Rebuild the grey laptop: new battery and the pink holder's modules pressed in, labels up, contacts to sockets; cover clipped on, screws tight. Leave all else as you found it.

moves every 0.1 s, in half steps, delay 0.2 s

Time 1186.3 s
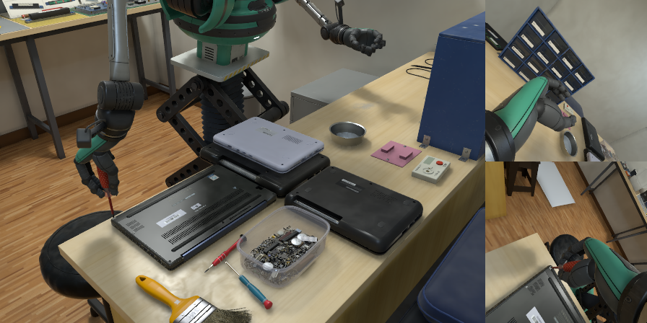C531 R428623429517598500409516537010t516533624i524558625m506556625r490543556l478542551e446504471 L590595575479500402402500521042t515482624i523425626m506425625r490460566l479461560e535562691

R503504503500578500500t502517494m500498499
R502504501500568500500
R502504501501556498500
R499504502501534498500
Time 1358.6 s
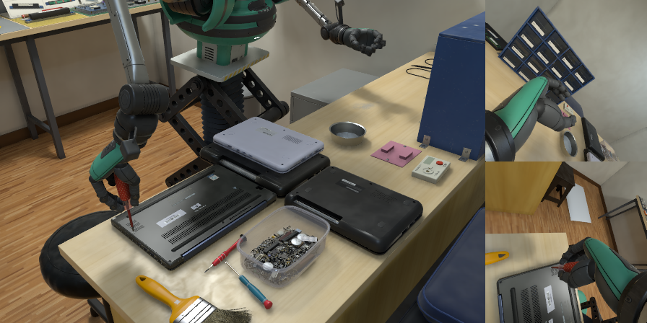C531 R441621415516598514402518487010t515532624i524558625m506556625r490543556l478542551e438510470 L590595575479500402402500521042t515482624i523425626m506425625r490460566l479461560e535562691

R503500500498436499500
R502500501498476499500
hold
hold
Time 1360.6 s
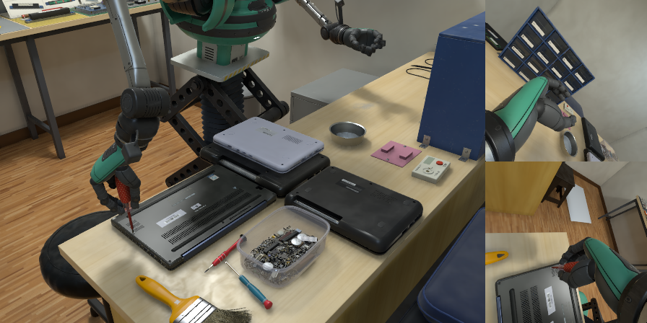C531 R441623415518598511402517504010t515532624i524558625m506556625r490543556l478542551e438513469 L590595575479500402402500521042t515482624i523425626m506425625r490460566l479461560e535562691

R500504500503522500500
hold
R500504500500500500500
hold
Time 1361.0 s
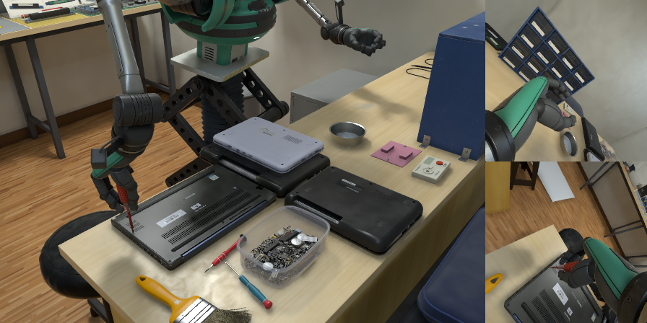C531 R441623416520598504409517537010t515532624i524558625m506556625r490543556l478542551e438517467 L590595575479500402402500521042t515482624i523425626m506425625r490460566l479461560e535562691

hold
R502506501500508500500
R502504501500524500500t504516495
R500504503501540498500
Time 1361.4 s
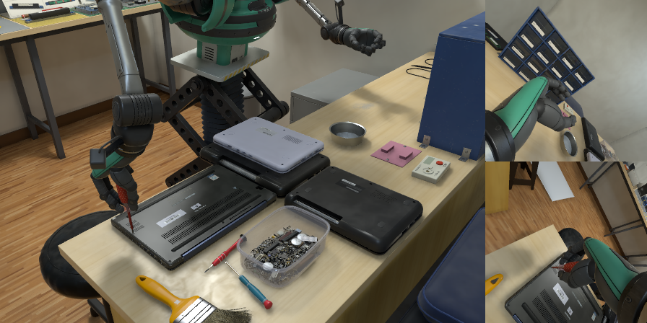C531 R441623416520598504409517537010t515532624i524558625m506556625r490543556l478542551e438517467 L590595575479500402402500521042t515482624i523425626m506425625r490460566l479461560e535562691

R500506503501556498500
R500504503500570500500
R500504503502582501500
R502504501503588500500
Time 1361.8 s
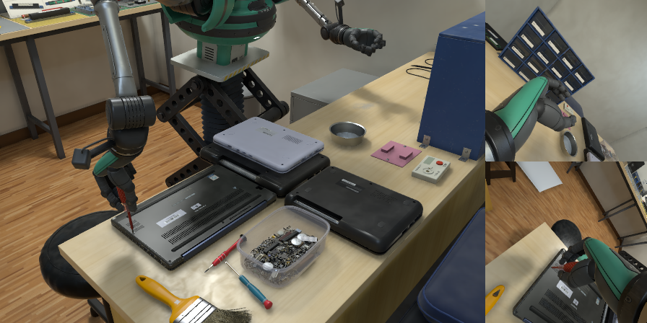C531 R441623416521598498422518560010t516532624i524558625m506556625r490543556l478542551e437519466 L590595575479500402402500521042t515482624i523425626m506425625r490460566l479461560e535562691

R502504501501588498500
R502506501501580498500
R502504501501568498500
R502504501500546500500
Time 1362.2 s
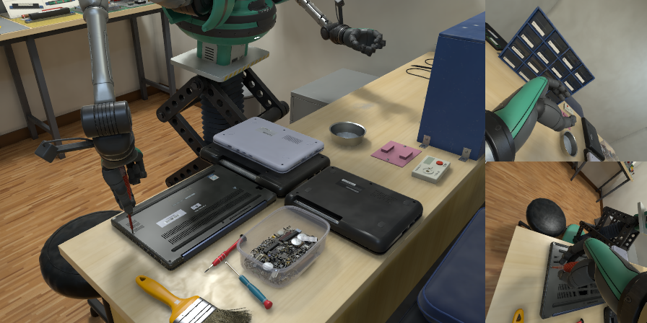C531 R442623416516598487470518594010t516532624i524558625m506556625r490543556l478542551e435523465 L590595575479500402402500521042t515482624i523425626m506425625r490460566l479461560e535562691

R500504500500522500500
hold
hold
R500504500502502501500
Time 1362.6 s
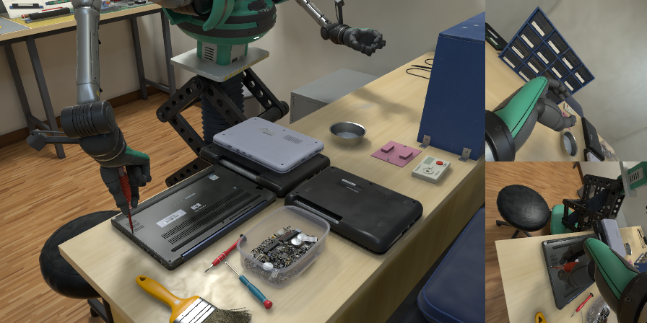C531 R442623416511598482504518598010t516532624i524558625m506556625r490543556l478542551e434523466 L590595575479500402402500521042t515482624i523425626m506425625r490460566l479461560e535562691

R500504500502516501500
R502504501500532500500
R502506501500548500500
R502504501502562501500
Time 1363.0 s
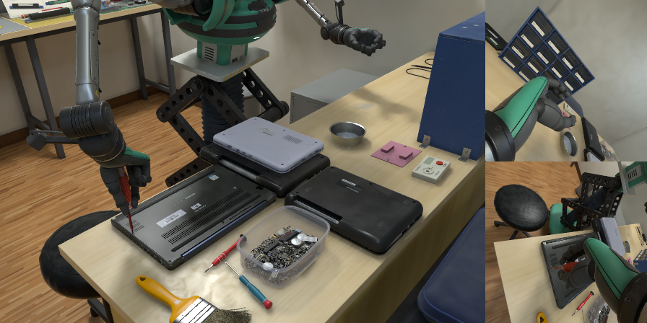C531 R442623416510598482508517598010t516532624i524558625m506556625r490543556l478542551e434523466 L590595575479500402402500521042t515482624i523425626m506425625r490460566l479461560e535562691

R503504500503576500500
R503504500501586498500
R503504500500588500500
R503504500502584501500
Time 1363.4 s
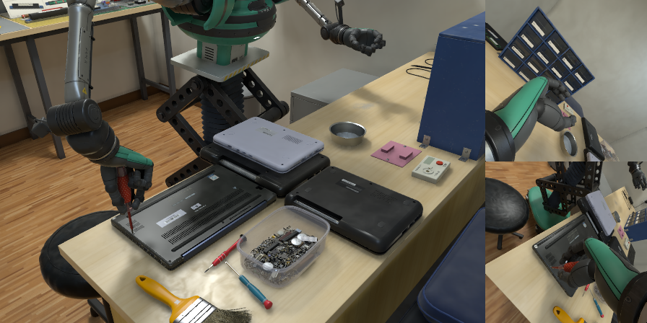C531 R442623416501598479548518586010t516532624i524558625m506556625r490543556l478542551e433521467 L590595575479500402402500521042t515482624i523425626m506425625r490460566l479461560e535562691

R503504500503574500500
R502504501501560498500
R500504500500534500500t502516495
R500504500500512500500
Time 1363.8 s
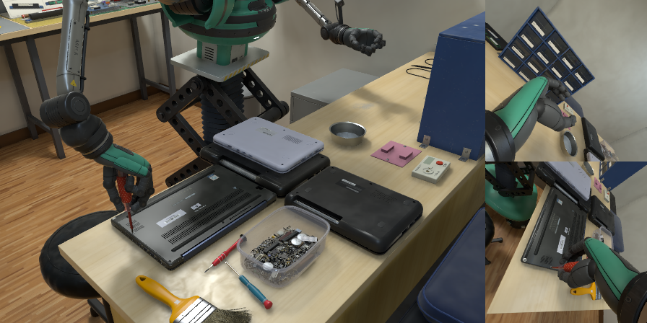C531 R442623416489598482588518544010t516532624i524558625m506556625r490543556l478542551e432516471 L590595575479500402402500521042t515482624i523425626m506425625r490460566l479461560e535562691

hold
hold
R500504500500508500500
R500506500500524500500
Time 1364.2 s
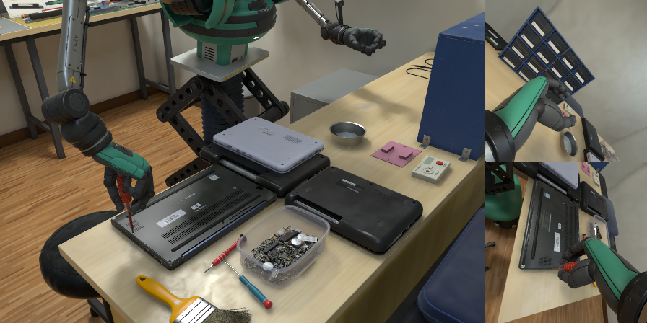C531 R442623416486598484594518530010t516532624i524558625m506556625r490543556l478542551e432514472 L590595575479500402402500521042t515482624i523425626m506425625r490460566l479461560e535562691

R501506498501540498500
R501504498503556500500
R503504497502570501500
R501504498500582500500
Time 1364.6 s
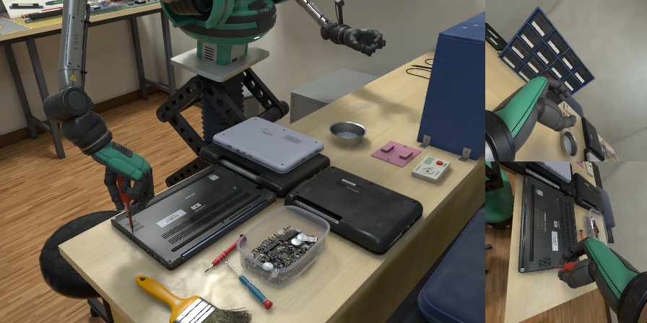C531 R442623415484598486597518515010t516532624i524558625m506556625r490543556l478542551e432512473 L590595575479500402402500521042t515482624i523425626m506425625r490460566l479461560e535562691

R501504498500588500500
R500504497501588498500
R500504497501580498500
R498504499500568500500
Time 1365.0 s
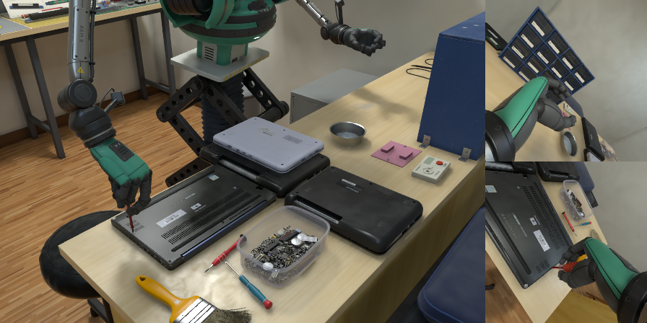C531 R442623415479598497590518461010t516532624i524558625m506556625r490543556l478542551e433507476 L590595575479500402402500521042t515482624i523425626m506425625r490460566l479461560e535562691

R500504500502546501500
R502504501500522500500
hold
hold
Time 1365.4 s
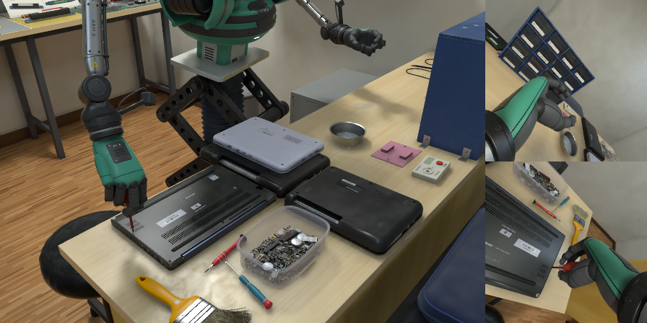C531 R442623415480598507562518424010t516532624i524558625m506556625r490543556l478542551e436503477 L590594575479500402402500521042t515482624i523425626m506425625r490460566l479461560e535562691

hold
R500494500
R500486500501492498500
R502486501501456498500
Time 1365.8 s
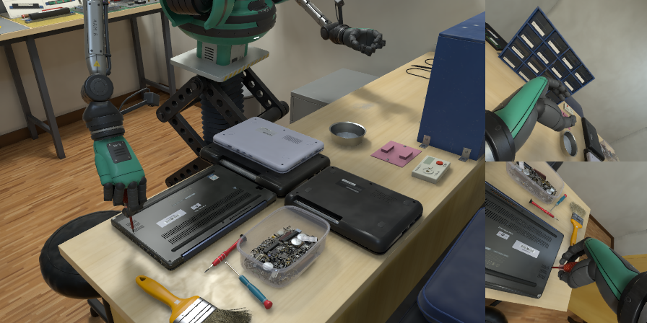C531 R442623415480598507560518422010t516532624i524558625m506556625r490543556l478542551e436503477 L590594575479500402402500521042t515482624i523425626m506425625r490460566l479461560e535562691

R502494504500414500500
R499498504498392499500
R499500504500388497500
R499500504500388497500
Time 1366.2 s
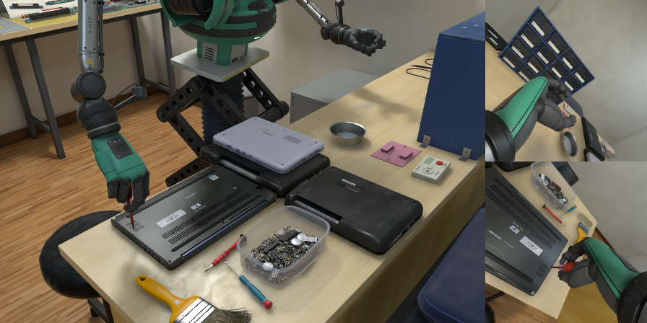C531 R443621415479598501581518445010t516532624i524558625m506556625r490543556l478542551e435504477 L590595575479500402402500521042t515482624i523425626m506425625r490460566l479461560e535562691

R497500503498390499500
R497498503498390499500
R496500502500388500500
R494500501500388500500
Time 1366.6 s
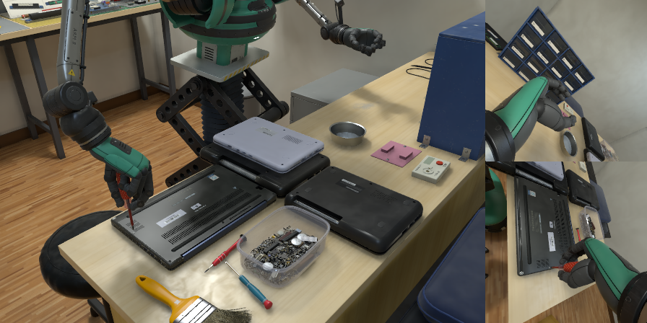C531 R443621416486598485596517521010t516532624i524558625m506556625r490543556l478542551e431512473 L590594575478500402402500522042t515482624i523425626m506425625r490460566l479461560e535562691

R496500499500388500500
R496500499500388500500
R496500499500388500500
R497500497498390499500
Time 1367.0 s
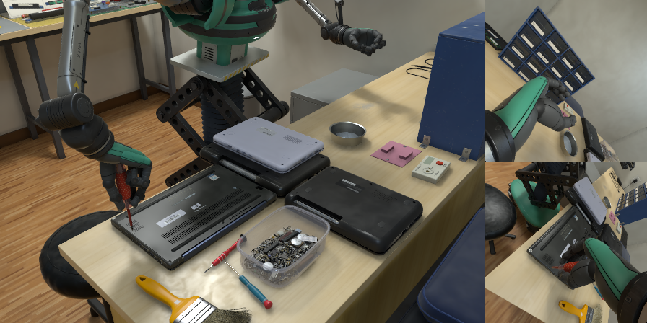C531 R442621416502598480551517585010t516532624i524558625m506556625r490543556l478542551e433520468 L590594575478500402402500522042t515482624i523425626m506425625r490460566l479461560e535562691

R497500497498390499500
R498498496497388500500
R498498496497388500500
R501498496497388500500
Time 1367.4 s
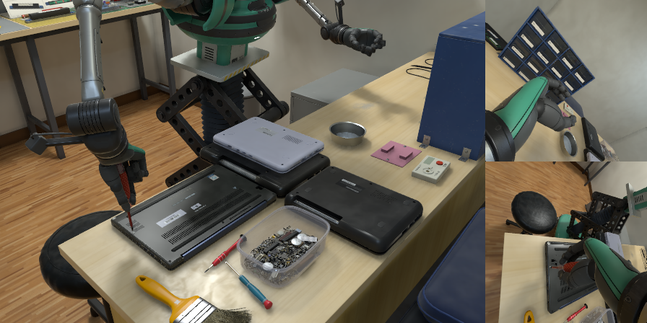C531 R442621416515598486484517597010t516532624i524558625m506556625r490543556l478542551e435523466 L590594575479500402402500521042t515482624i523425626m506425625r490460566l479461560e535562691

R501500496499388502500
R501500496497390500500
R501500496498390499500
R503498497498390499500
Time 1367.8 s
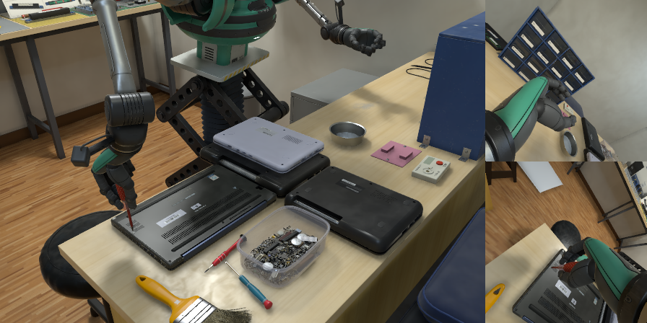C531 R441621415521598503413517545010t516532624i524558625m506556625r490543556l478542551e436518467 L590594575479500402402500521042t515482624i523425626m506425625r490460566l479461560e535562691

R501500498497390500500
R504500498497390497500
R504500498497396497500
R503500500498434499500
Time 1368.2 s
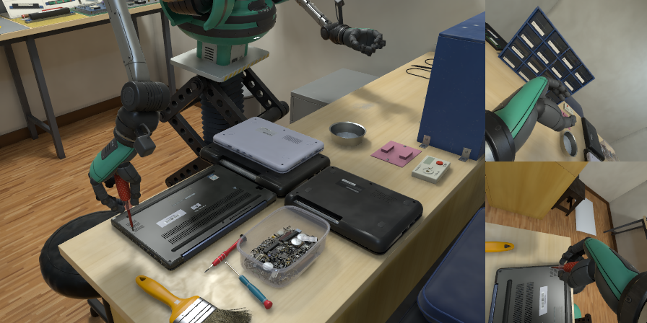C531 R441621415512598517407517468010t516532624i524558625m506556625r490543556l478542551e436510472 L590594575479500402402500521042t515482624i523425626m506425625r490460566l479461560e535562691

hold
hold
R500500500498500499500
hold
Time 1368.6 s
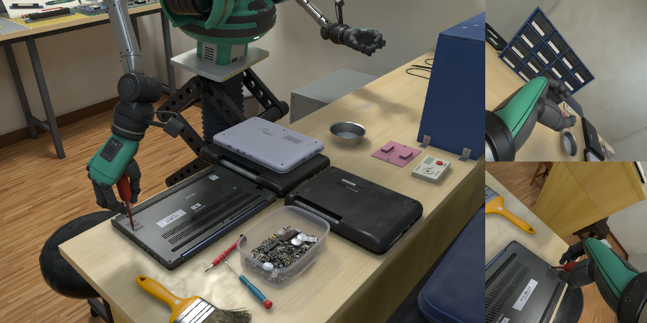C531 R441621415503598521434518427010t516532624i524558625m506556625r490543556l478542551e435506475 L590594575479500402402500521042t515482624i523425626m506425625r490460566l479461560e535562691

hold
R499504502
R499510502
hold
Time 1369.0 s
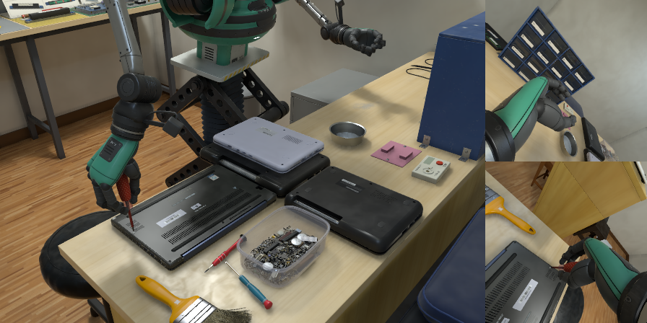C531 R441622415504598521434518427010t516532624i524558625m506556625r490543556l478542551e435505475 L590594575479500402402500521042t515482624i523425626m506425625r490460566l479461560e535562691

R498502499
hold
hold
R500500500500502500500
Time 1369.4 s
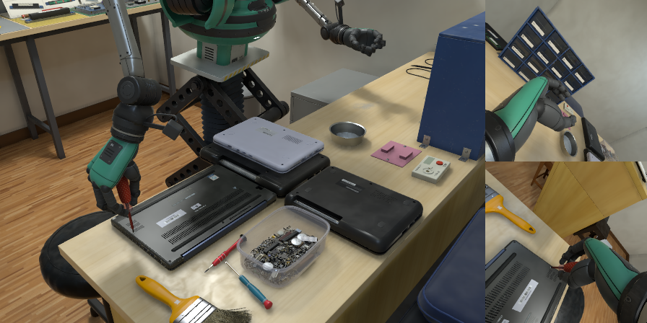C531 R441623415504598521434518427010t516532624i524558625m506556625r490543556l478542551e435506475 L590595575479500402402500521042t515482624i523425626m506425625r490460566l479461560e535562691

R500502500502516501500
R499504502502532501500
R499504502500548500500
R499504504502562501500
